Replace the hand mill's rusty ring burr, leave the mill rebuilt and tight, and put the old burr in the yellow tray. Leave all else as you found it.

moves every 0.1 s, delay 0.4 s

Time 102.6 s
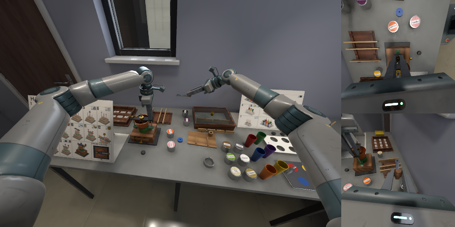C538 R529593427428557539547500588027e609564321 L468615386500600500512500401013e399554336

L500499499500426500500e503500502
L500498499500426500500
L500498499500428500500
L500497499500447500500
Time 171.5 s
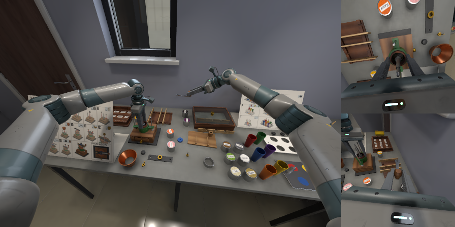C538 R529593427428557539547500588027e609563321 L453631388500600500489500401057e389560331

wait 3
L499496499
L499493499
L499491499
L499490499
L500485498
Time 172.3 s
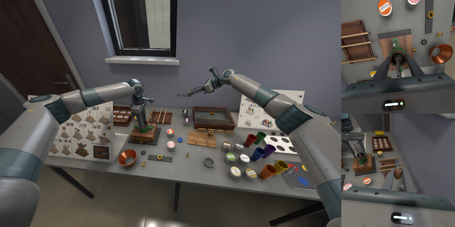C538 R529593427428557539547500588027e609563321 L454631388500600500489500401057e389560332

L500478498
L500465499
L500454499e504476502
L500444499
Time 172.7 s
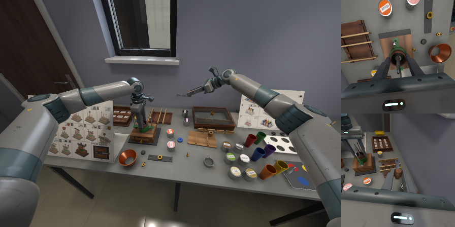C538 R529593427428557539547500588027e609563321 L453628388500600500489500401057e389559332

L500439499
L501437498
L503438496
L513447485500502500500
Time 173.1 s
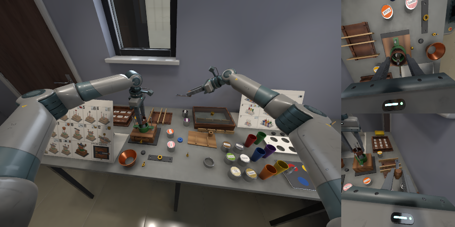C538 R529593427428557539547500588027e609563321 L453618388500600500489500401057e389555331

L526458471500505500500e511478503
L538473459500508501500e514484505
L545483452500508500500e517489507
L547491449500508500500e518494508
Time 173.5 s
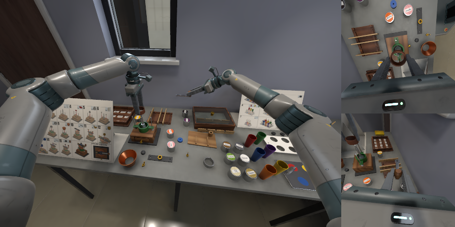C538 R529593427428557539547500588027e609563321 L454598387500600500489500401057e390545332

L548496448499508500500e521496509
L548498448499509500500e524496510
L549499448499509500500
L549499448500509499500
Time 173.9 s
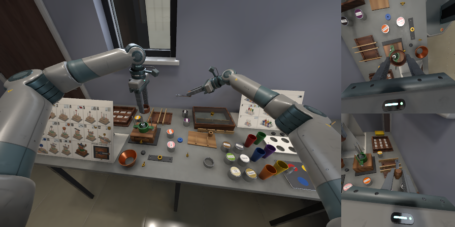C538 R529593427428557539547500588027e609563321 L465589375500600500481500402057e393539332

L549500447499508499500
L547506448499508499500
L546514450499508500500
L542527455500509500500
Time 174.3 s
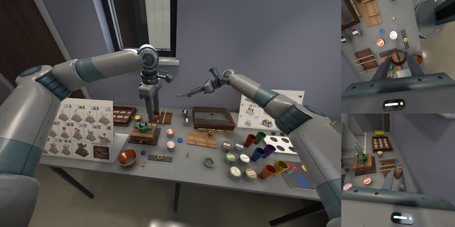C538 R529593427428557539547500588027e609563321 L481589359499600500472500404057e400537335

L537538460500509500500
L530549466500509499500e529529510
L524556472499508499500e525533508
L518562478499508499500
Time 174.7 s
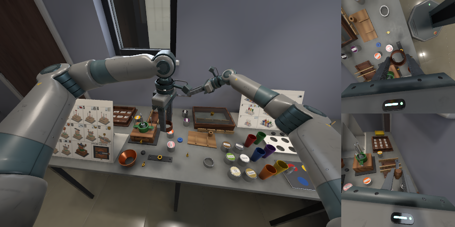C538 R529593427428557539547500588027e609563321 L496592343500600500463500407057e411536339

L514565483500508500500
L510566487500509500500
L507567490500509499500
L504567493500509499500
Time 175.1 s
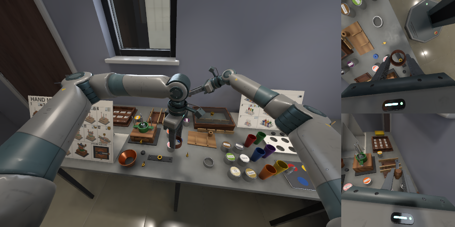C538 R529593427428557539547500588027e609563321 L506608333500600500454500411057e422544343

L502567495500508499500
L500562497
L500554498
L500540498
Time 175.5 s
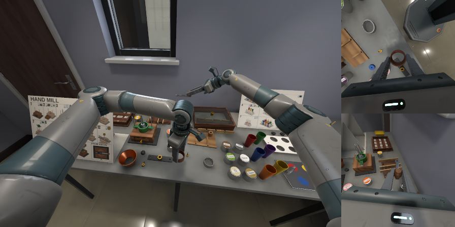C538 R529593427428557539547500588027e609563321 L510630329500600500446499416057e427557344

L500527499
L499514499
L499507499501501500521
hold
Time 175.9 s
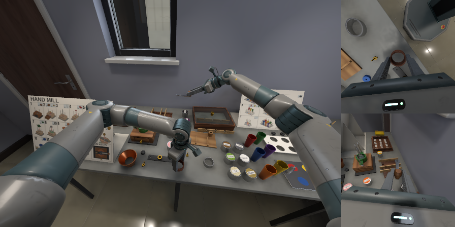C538 R529593427428557539547500588027e609563321 L510650328500600499441499419057e427572343

L499500499500500500500
hold
hold
hold
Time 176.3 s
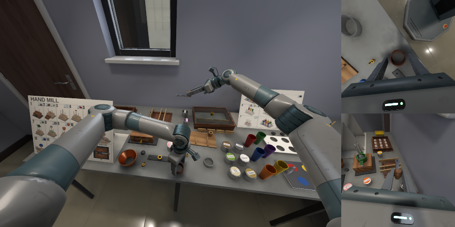C538 R529593427428557539547500588027e609563321 L510655328500600500441500419078e427576342

hold
L500482499e500485503
L501466499e503477504
L510452501501495500500e510470506
L521451502500489500500e520472506
